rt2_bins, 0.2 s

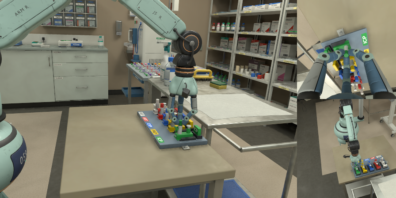R 576 -50 83, -1 0 -100, -67 75 0, 11, tips 0 -14 148, 11 7 148, -11 7 148. Base. Camera 262 -757 374, 26 92 -28, 96 -26 4

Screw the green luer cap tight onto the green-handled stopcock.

0 128 128 128 128 128 128 255 128 131 126 125 126 125 133 125 125 128 128 128
